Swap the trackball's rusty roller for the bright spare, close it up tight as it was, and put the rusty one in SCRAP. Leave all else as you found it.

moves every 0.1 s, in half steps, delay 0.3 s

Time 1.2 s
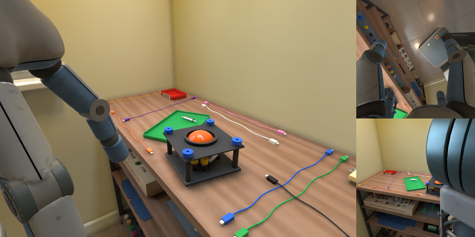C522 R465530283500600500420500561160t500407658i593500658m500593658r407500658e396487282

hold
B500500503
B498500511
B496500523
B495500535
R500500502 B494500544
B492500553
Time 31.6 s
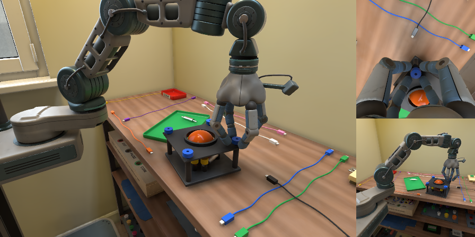C522 R531564368500600500402500481032t500475657i525500657m500525658r475500658e465492398

hold
hold
R500502500
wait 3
Rt500504500i496500500m500495500r505500500
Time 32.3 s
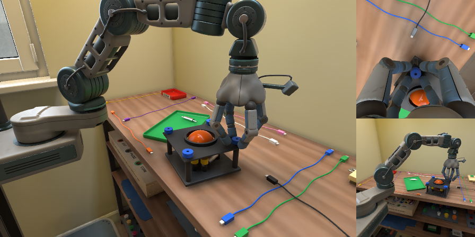C522 R531564368500600500402500481032t500475657i525500657m500525658r475500658e465492398

hold
R500500500500498500500t500504500i496500500m500495500r505500500
R500500500500490500500t500504500i496500500m500495500r505500500
R502500500500452500500t500504500i496500500m500499499r501500499
R502500498500412500500t500501499i498500499m500496498r504500498
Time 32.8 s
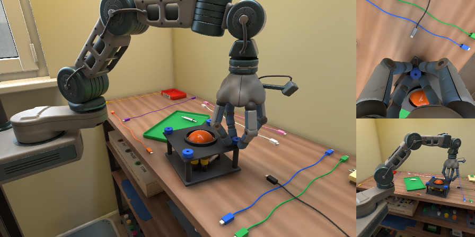C522 R531564368500600500402500481026t500478657i523500657m500522658r478500658e465492398

R500500498500390500500t500505497i491500496m500488495r511500495
R500500498500386500500t500509495i486500492m500482491r518500491
R500498500500386500500t500510495i485500492m500482491r520500490
R500498500500386500500
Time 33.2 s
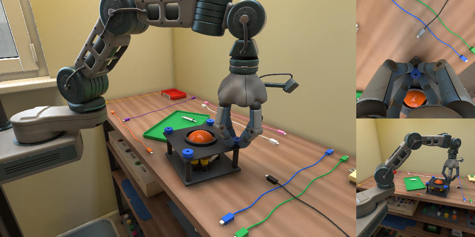C522 R531564368500600500413500450022t500480657i520500658m500521658r479500658e465492397

R500498500500386500500
R500498500500386500500
R500498500502386500500
R500498500502386500500
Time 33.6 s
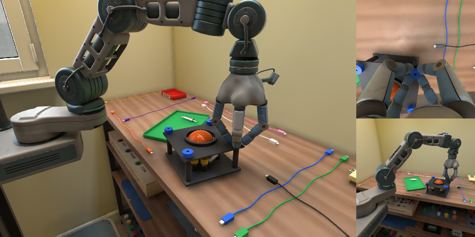C522 R531564368500600500479500402018t500481656i518500656m500518657r481500657e465490396

R500498498500384500500
R500498498500384500500
R500498498500386500500
R502498498500386500500
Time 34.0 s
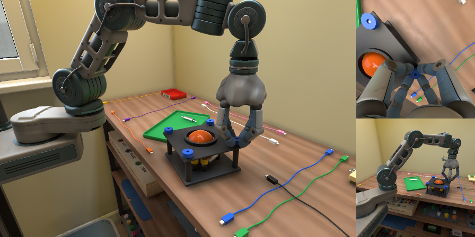C522 R531564368500600500549500413018t500481656i518500656m500518657r481500657e464489394

R502498500500386500500
R502498500500386500500
R502498498500386500500
R502498498500386500500
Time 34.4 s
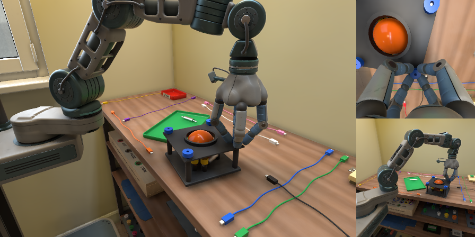C522 R531564368500600500599500489018t500481656i518500656m500518657r481500657e463488392

R502498498502386500500
R502498500502386500500
R502498500500386500500
R502498500500386498500
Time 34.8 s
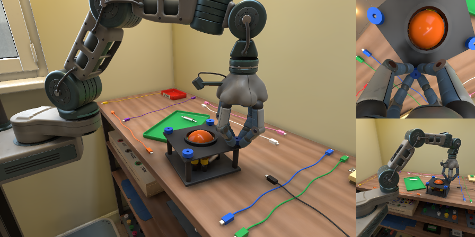C522 R531564368500600500575500566018t500481656i518500656m500518657r482500657e463488390

R502498500500386498500
R502498500500384500500
R502498500500384500500m499483491
R502498500500394500500m499483491
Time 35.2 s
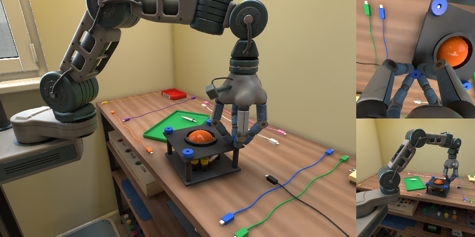C522 R531564368500600500502500600018t500482656i518500656m500518657r482500657e462488387

R502498500500432498500m499483491
Rm499483491
Rm499483491
Rm499483491
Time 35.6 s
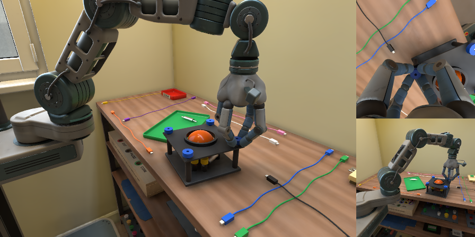C522 R531564368499600500428500570018t500482656i518500656m500518657r482500657e461488385

Rt500507497i489500495m499487494r514500493
Rt500502499i496500498m500496498r505500498
R502498500500508500500t500499500i501500500m500501500r499500500
R502498500500548500500t500497500i503500500m500503500r497500500
R500498500500590500500t500496500i504500500m500503500r496500500
R500500502500610500500
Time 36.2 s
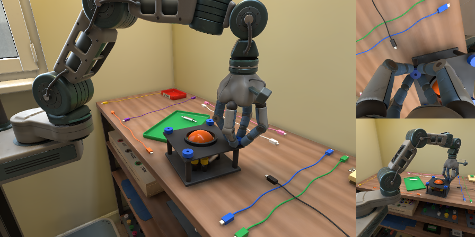C522 R531564368500600500421500561019t500481656i519500656m500519657r481500657e461488384

R500500502500614500500t500499500m500501499
R500500500500614500500t500499500m500502499r498500499
R498500500500614500500t500499501i501500501m500502500r498500500
R498500500500614502500t500498501i502500501
